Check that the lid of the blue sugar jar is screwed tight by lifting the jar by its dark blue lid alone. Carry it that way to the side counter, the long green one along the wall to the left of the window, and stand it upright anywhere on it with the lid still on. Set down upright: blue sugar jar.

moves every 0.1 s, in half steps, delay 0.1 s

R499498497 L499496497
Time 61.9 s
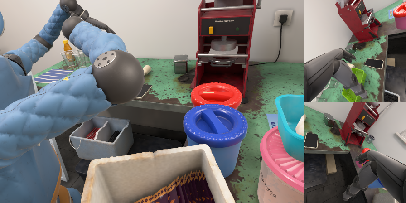C530 R465572412500600500592500540096t517487622i529606624m506607625r482607621e478534332 L433561500500600499408499460096t517513622i529394623m506393625r482393621e350555517

hold
Rr501490501
Rr504458495
Rr505437468
Rr503449449
Rr501478455
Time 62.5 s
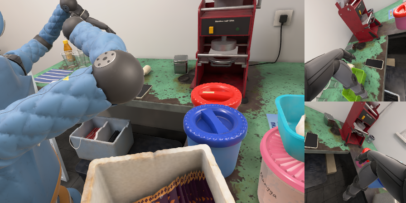C530 R465573412500600500592500540096t517487622i529606624m506607625r486562613e478534332 L433561500500600499408499460096t517513622i529394623m506393625r482393621e350555517

Rr500497477
Rr500500492
hold
R511498489503500499500t500506502i499494501m500494500e502500484
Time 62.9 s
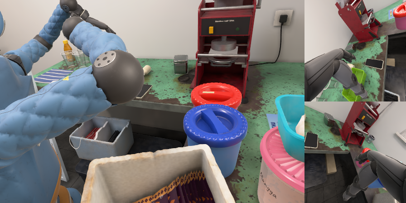C530 R465573412500600500592500540096t517487622i529606624m506607625r487540568e478534332 L433561500500600499408499460096t517513622i529394623m506393625r482393621e350555517

R528500476504502500500t500511502i499489501m500488500e499490457
R549500461509504499500t500512502i499488501m500488500e504498433
R565500448511506498500t500512500i499488500m500488500
R576502441514508497500t500509499i499489500m500488500
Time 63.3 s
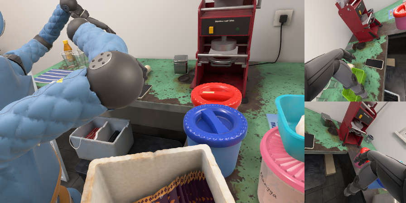C530 R471573408500600503592498538082t517497624i528595625m506596625r487540567e478533323 L433561500500600499408499460096t517513622i529394623m506393625r482393621e350555517

R581504439516510497500t500509499i499489500m500488500
R584504438519510496500t500511500i499489500m500488500
R584504438521510495500t500503500i500499500m500499500
R582504437521512495500t500511499i500496499m500496499r500500498
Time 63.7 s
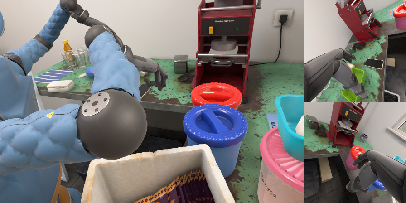C530 R489574395503599515595492531055t517509623i527581625m506582625r487540567e479541303 L433561500500600499408499460096t517513622i529394623m506393625r482393621e350555517

R582504437519512496500t500501500i500497500m500497500r500501500
R582502437519510496500t500504500m500495500
R583502439519510496500t500507500i500496500m500497500r500501500
R580504441519510496500t501520497i499491499m500492498r500500497
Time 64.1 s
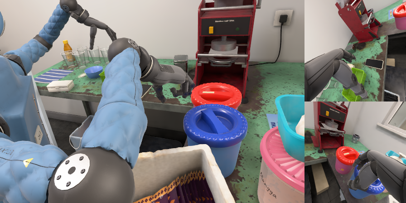C530 R508575382507595529597486522046t517515623i526577625m506577624r487541567e474549285 L433561500500600499408499460096t517513622i529394623m506393625r482393621e350555517

R577504444517508496500t500502500i500498500m500498500r500499500
R566502450512508496500t500494501i500503501m500501501
R552502460510506497500i500505500m500504501
R531500475
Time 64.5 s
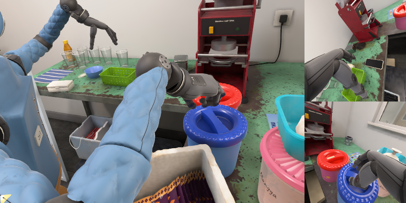C530 R526576371511591540597482514035t517522623i526574625m506574624r487540566e469554276 L433561500500600499408499460096t517513622i529394623m506393625r482393621e350555517

R510498491
hold
hold
hold
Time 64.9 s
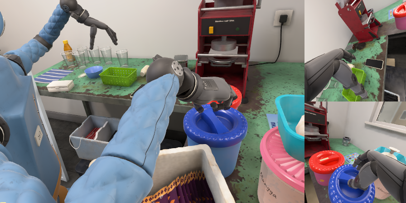C530 R530577368512590542597481512042t517517624i526576624m506576624r487540566e468555274 L433561500500600499408499460096t517513622i529394623m506393625r482393621e350555517

hold
R496496499
R496494499
hold
hold
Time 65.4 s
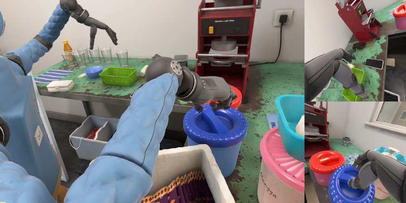C530 R530576368513590542597481512042t517517624i526576624m506576624r487540566e468555274 L433561500500600499408499460096t517513622i529394623m506393625r482393621e350555517

R499500497t500502500
R505512493i500499500m500499500
R513528488500502500500t500510499i500497500m500496499r500500499
R511542489t500503500i500499500m500498500r500501500
R505548493t500504499i500499500m500498500
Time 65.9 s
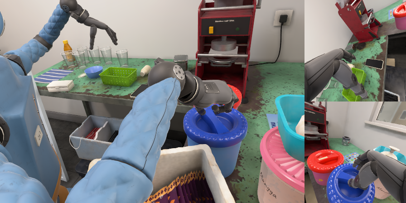C530 R532579367513590542597481512038t517521624i526575624m506575624r487540566e467556273 L433561500500600499408499460096t517513622i529394623m506393625r482393621e350555517

R501538498t501512497i499493499m500494499r500500498
R498526499t499500500i500500501m500500501r500500501
R496514499t500506499i500497500m500497499r500500499
Rt499491502i500501501m500502501r500500501
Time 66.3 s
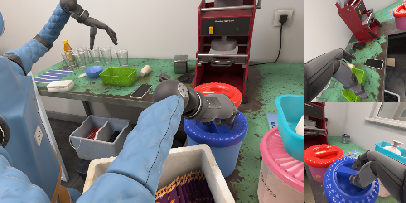C530 R532588366513590542597481512025t518529622i526571624m506571624r487540565e467559273 L433561500500600499408499460096t517513622i529394623m506393625r482393621e350555517

hold
Rt499490501i500501500
Rt499499501i500496500m500497500
Rt499503501i499494500m500495500
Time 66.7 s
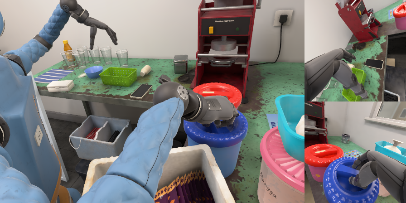C530 R533589366513590542597481511030t517525623i526572625m506572625r487540566e467559272 L433561500500600499408499460096t517513622i529394623m506393625r482393621e350555517

Rt499503500m500495500
Rt500505500i499494500m500495500
Rt500506500i500499500m500499500
hold
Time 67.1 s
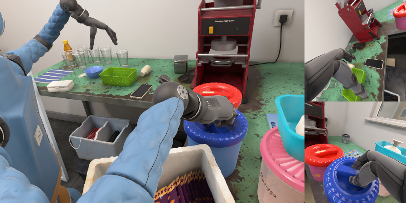C530 R532589366513590542597481511023t517528624i525567625m506567625r487540566e467559272 L433561500500600499408499460096t517513622i529394623m506393625r482393621e350555517

Rt500510497i499492498m500494498r500500499
Rt502520492i499484495m500488495r500500497
Rt503529487i498480493m500483493
Rm500485494r500500497
Rm500485494r500500497
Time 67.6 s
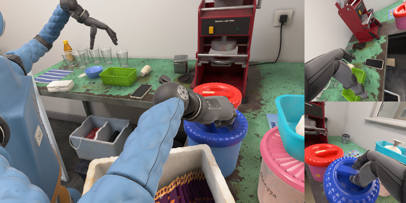C530 R532589366513590542597481512018t517531623i525565625m506565624r487540564e467559272 L433561500500600499408499460096t517513622i529394623m506393625r482393621e350555517

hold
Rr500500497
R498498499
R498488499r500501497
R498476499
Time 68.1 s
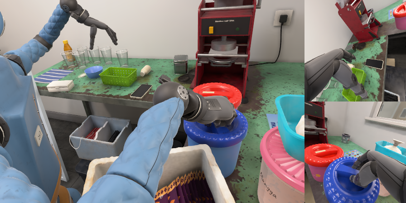C530 R532589366513590542598481512018t517531623i525565625m506565624r487541559e467559272 L433561500500600499408499460096t517513622i529394623m506393625r482393621e350555517

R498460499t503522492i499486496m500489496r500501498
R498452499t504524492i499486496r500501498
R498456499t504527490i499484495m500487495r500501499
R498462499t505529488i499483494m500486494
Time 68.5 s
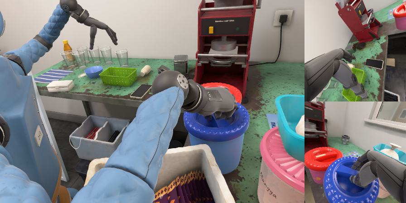C530 R533581366513590542597481512018t516530623i525564625m506565625r487542557e467558273 L433561500500600500408499460096t517513622i529394623m506393625r482393621e350555517

R498478499m500485493r500501500
Rt504529488i499487496m500482492
hold
hold
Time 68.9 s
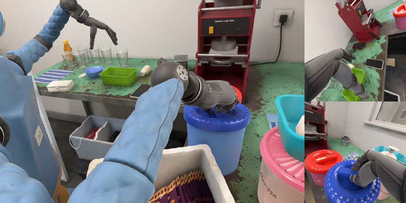C530 R533578366513590542597481512014t517532623i525561624m506566625r486543556e467556274 L433561500500600500408499460096t517513622i529394623m506393625r482393621e350555517

hold
hold
hold
hold
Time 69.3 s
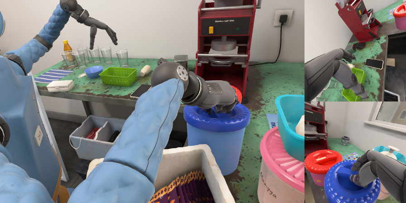C530 R533578366513590542597481512014t517532623i525560624m506566625r486543556e467556273 L433561500500600499408499460096t517513622i529394623m506393625r482393621e350555517

hold
hold
R497504497504500500500
R495512496511500498500
R496514494516500497500
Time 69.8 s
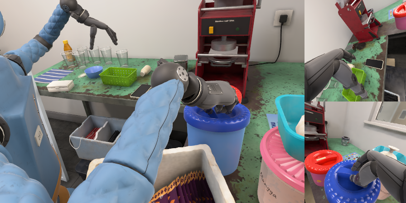C530 R533579366513589543597480511014t517532623i525560624m506566625r486543556e467557273 L433561500500600499408499460096t517513622i529394623m506393625r482393621e350555517

R496514494516500497500
R497516497513500499500
R497518497513500499500
R494520498
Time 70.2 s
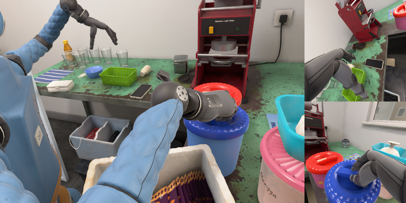C530 R532583366514584553597478509014t517532623i525560624m506566625r486543556e464560269 L433561500500600499408499460096t517513622i529394623m506393625r482393621e350555517

R494520498503500499500
R496510499
hold
hold
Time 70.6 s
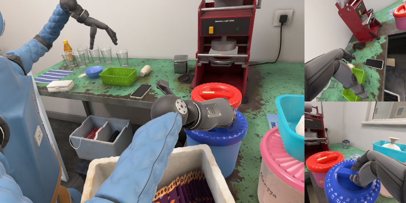C530 R532587365515581556597477508014t517532623i525560624m506566625r486543556e463562267 L433561500500600500408499460096t517513622i529394623m506393625r482393621e350555517

hold
R498502499t501515495i500494498m500490496
Rt499500500i500501500m500499500
R498502499t500499500m500501500
Rt500499500i500502500m500502500
Rt500499499i500503500
Rt500498500i500504501m500502500
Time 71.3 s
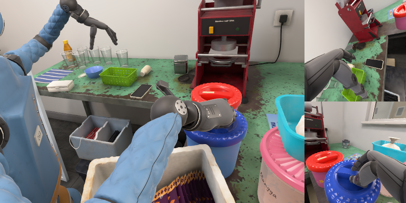C530 R532587365515581556597477508018t517530623i525561624m506568626r486543556e462562267 L433561500500600499408499460096t517513622i529394623m506393625r482393621e350555517

Rt500491500i501513500m500507499r500498504
Rt500490500i501515500r500497506
Rt500493500i501515500r500498507
Ri500504501m500500499r500499506
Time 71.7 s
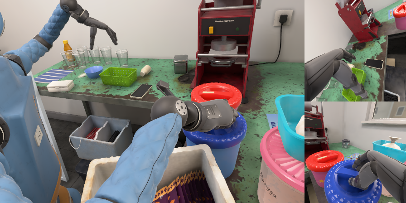C530 R532588365515582556597477508036t517521623i526574624m506574625r487541561e463562267 L433561500500600499408499460096t517513622i529394623m506393625r482393621e350555517

R498496499495500502500t500500501i500498501m500498500
R499498502483500504500
R500500504474500505500r500500501e522482526
R499500504472500506500
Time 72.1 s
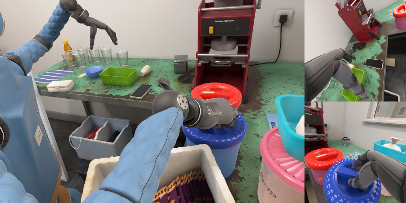C530 R532588366513586549597480510037t517520624i526574625m506573625r487540566e464561269 L433561500500600500408499460096t517513622i529394623m506393625r482393621e350555517

R499500504474500505500
R500502504479500505500
R501504503483500504500
hold
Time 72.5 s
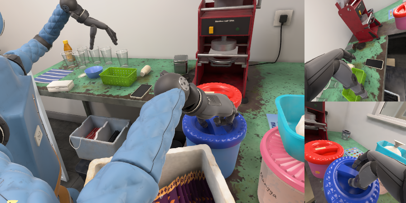C530 R532589366509594533598486513036t517520624i526574625m506573625r487540566e469558275 L433561500500600500408499460096t517513622i529394623m506393625r482393621e350555517

hold
Rt499503500i500495500m500497500 L499498497
Rt499505500i499493500m500495500
Ri499493500m500495500
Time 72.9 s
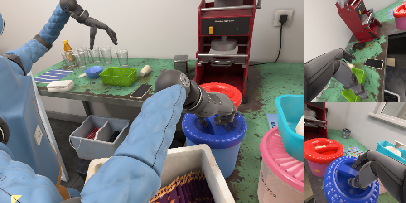C530 R532589366508595531598487513033t517521624i526571625m506571625r487540566e470557277 L433561500500600499408499460096t517513622i529394623m506393625r482393621e350555517

Rt499506500i499493500m500495500
Rt500506500i499493500m500495500
Rt500506499i499493499m500495500
Rt500502499i500498499m500495500
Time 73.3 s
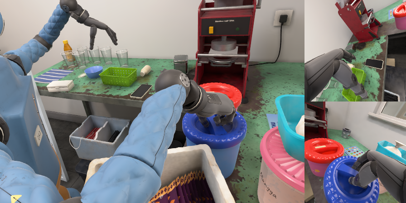C530 R532589366508595531598487513022t517525624i525564626m506565625r487540566e470557277 L433561500500600499408499460096t517513622i529394623m506393625r482393621e350555517

Rm500495500
Rt500503499i500496499m500500499
Rt501515497i499491498m500495498r500500499
Rt502526492i499485495m500490495r500500497
Rt503533488i499482493m500486493
Rr500500497
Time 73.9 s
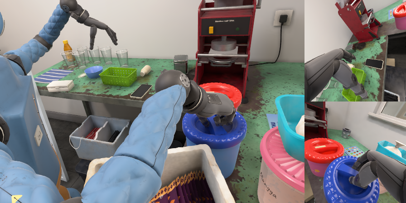C530 R532589366508595531598487513018t517527623i525562625m506561624r487540564e470557277 L433561500500600499408499460096t517513622i529394623m506393625r482393621e350555517

Rr500500497
Rm500487494r500500497
Rr500500497
hold
R499498497r500501497
R499490497
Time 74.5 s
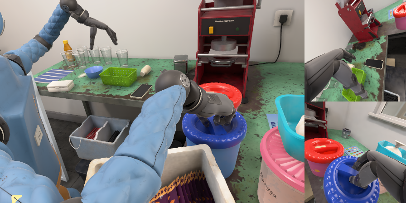C530 R532589366508595531598487513018t517527623i525562625m506561624r487540560e470557277 L433561500500600499408499460096t517513622i529394623m506393625r482393621e350555517

R499478497
R498460499r500501499
R496452500
R498454499
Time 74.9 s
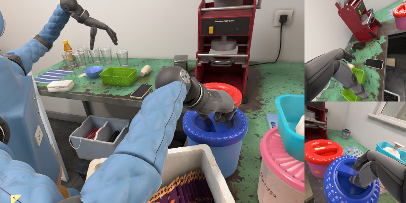C530 R532585366508595531598487513018t516527623i525562625m506561624r487541557e470556277 L433561500499600499408499460096t517513622i529394623m506393625r482393621e350555517

R498462499
R498478499
R498490499
hold
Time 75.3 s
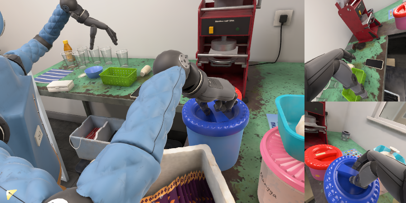C530 R532578366509595531598487513018t516527623i525562625m506561624r487542557e470554278 L433561500500600500408499460096t517513622i529394623m506393625r482393621e350555517

hold
hold
hold
hold
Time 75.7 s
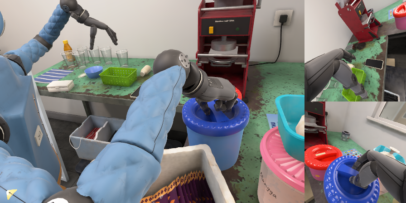C530 R532578366509595531598487513018t516527623i525562625m506561624r487542557e470554278 L433561500500600499408499460096t517513622i529394623m506393625r482393621e350555517

R496494499 L496496499
R496492499e503502503 L496494499e510508502
Re507510505 Le518516503
Rt506531488r500501499e509518505 Le522520504
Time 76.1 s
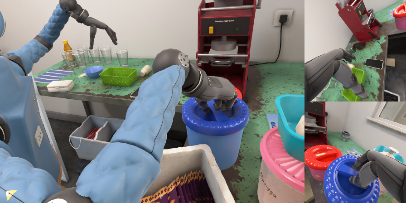C530 R532578366509595531598487513018t516527623i525562625m506561624r487542557e470554278 L433561500500600499408500460096t517513622i529394623m506393625r482393621e350555517

Re511522506 Le524522505
Re511524506 Le528524506
R496496499e512524507 L496498499e526524504
R498496499e511518506 L498498499e523518502
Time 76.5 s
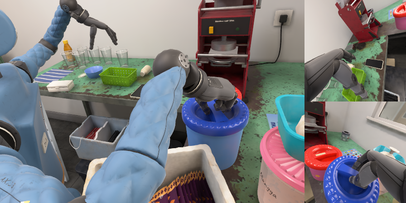C530 R532578366509595531598487513018t517527623i525562625m506561624r486543556e472558278 L433561500500600499408499460096t517513622i529394623m506393625r482393621e355560518

R498496499e507512505 L498498499e516512502
hold
hold
hold
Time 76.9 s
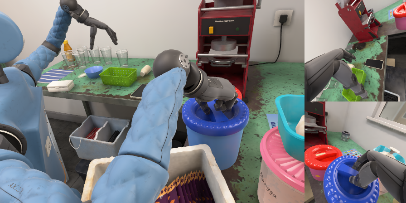C530 R532578366509595531598487513018t517527623i525562625m506561624r486543556e473561279 L433561500500600500408500460096t517513622i529394623m506393625r482393621e357563518

hold
R498496499
hold
hold
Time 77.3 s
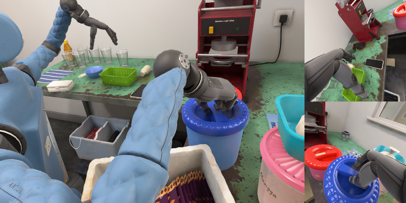C530 R532578366509595531598487513018t517527623i525562625m506561624r486543556e473561279 L433561500500600500408499460096t517513622i529394623m506393625r482393621e357563518

hold
R476496506
R451496516
R429496529500496500500
R418496542500492500500
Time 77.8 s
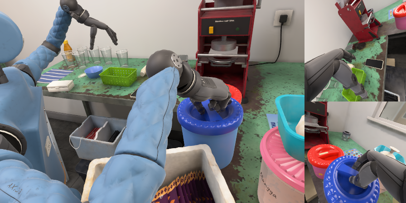C530 R527578368509595531598487513018t517527623i525562625m506561624r486543556e473561278 L433561500499600500408499460096t517513622i529394623m506393625r482393621e357563518

R413496555500490500500
R416496564500488500500
R423496574499484502500
R431496581499484502500e529480560
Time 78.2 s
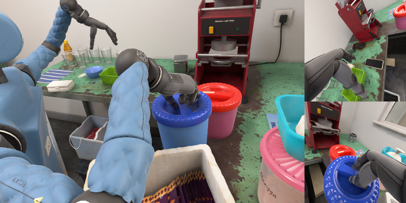C530 R509578379507595532597486520018t517527623i525562625m506561624r486543556e476559283 L433561500500600500408499460096t517513622i529394623m506393625r482393621e357563518

R441496587500482500500
R454496594500482500500
R467496599502482501500
R479496601502482501500
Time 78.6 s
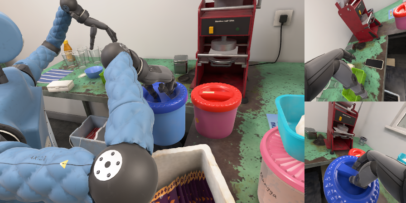C530 R496578399502595532594487533018t517527623i525562625m506561624r486543556e482555299 L433561500500600500408499460096t517513622i529394623m506393625r482393621e358563518

R489496603500482500500
R495496603501482498500
R499496604503482499500
R502496603503484499500
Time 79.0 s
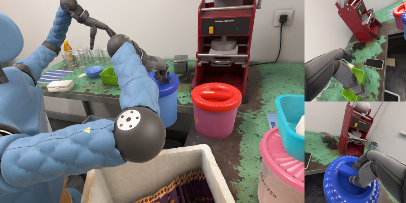C530 R493579422498595531588487546018t517527623i525562625m506561624r486543556e485554319 L433561500500600500408499460096t517513622i529394623m506393625r482393621e358563518

R502494603503486499500
R502494603503486499500
R506496603501488498500
R509496602503490499500
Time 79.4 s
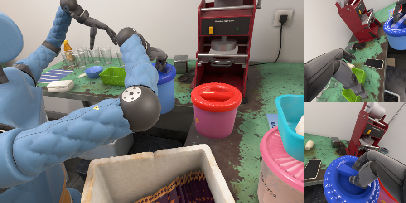C530 R493579449493595531581487557018t517527623i525562625m506561624r486543556e482554346 L433561500500600500408499460096t517513622i529394623m506393625r482393621e357563518

R513496601
R516496598505498498500e452494597
R516494587506500496500e447488589
R518492577506500496500e441498589
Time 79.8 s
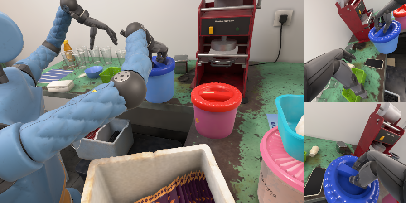C530 R495579470492595532579487560018t517527623i525562625m506561624r486543556e474554362 L433561500500600500408499460096t517513622i529394623m506393625r482393621e358563518

R519498567506500496500e436510585
R516516553
R512530541
R509536522503502499500
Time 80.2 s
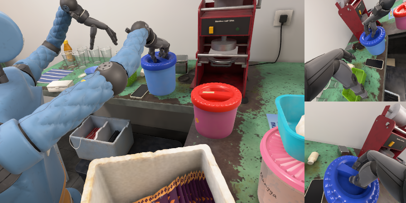C530 R498581486493594534579484560018t517527623i525562625m506561624r486543556e461555379 L433561500500600500408499460096t517513622i529394623m506393625r482393621e358563518

R504532506
R504518495
hold
hold
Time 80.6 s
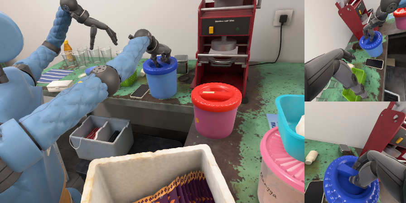C530 R499588490494594535579483559018t518527623i525562625m506561624r486543556e456559385 L433562500500600499408499460096t517513622i529394623m506393625r482393621e358563518

hold
hold
R498498493t502520495i499489497m500492497
Rt500503499i500498499m500499499
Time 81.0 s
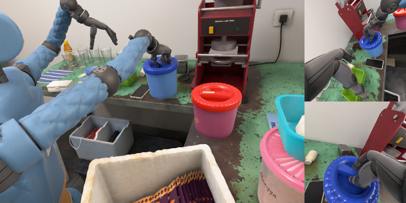C530 R500588490494594535579483559018t518527623i525562625m506561624r486543556e456559385 L433561500500600499408499460096t517513622i529394623m506393625r482393621e358563518

R496498494t500499500i500501500m500501500
Rt500499500i500501500m500501500
Rt500498500i500501500m500501500
Rt500498500i500502500m500502500
Rt500493500i501508500m500508500r500499503
Rt499490500i501512499m500513500r500498506
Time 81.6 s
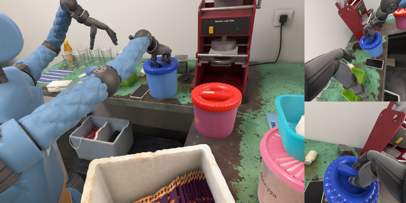C530 R500588490494594535579483559023t518525624i525565625m506564625r486543556e456559385 L433561500500600499408499460096t517513622i529394623m506393625r482393621e358563518

Ri501511499m500509500r500497507
Rt499497500i501505499m500504500r500499506
Ri500499500r500500505
Rt499501500m500499500
